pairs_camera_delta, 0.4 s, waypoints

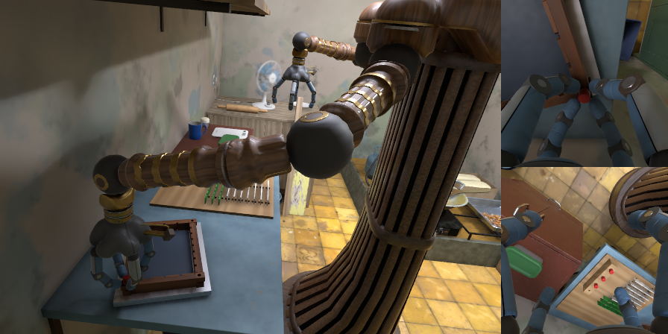R 208 -318 1563, -8 90 43, -22 40 -89, 157, tips 0 -89 179, 89 0 179, 0 88 179, -88 0 179. L -302 269 773, -8 90 43, 66 38 -65, 25, tips 0 23 179, 23 0 178, 0 -22 179, -23 1 179. Base. Camera 665, 8 -90 -43

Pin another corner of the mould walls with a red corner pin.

R: position x=+0 y=+0 z=+0 grip=+1 thumb thumb_x=+0 thumb_y=+0 thumb_z=+0 index index_x=+0 index_y=+0 index_z=+0 middle middle_x=+0 middle_y=+0 middle_z=+0 ring ring_x=+0 ring_y=+0 ring_z=+0 | L: position x=+2 y=-16 z=-6 rotation rx=-0.1 ry=+0.0 rz=+0.0 grip=+1 thumb thumb_x=+0 thumb_y=+1 thumb_z=+0 index index_x=+0 index_y=+0 index_z=+0 middle middle_x=+0 middle_y=-2 middle_z=+0 ring ring_x=-2 ring_y=+0 ring_z=+0 | base forward=+0 left=+0 turn_left=+0.0
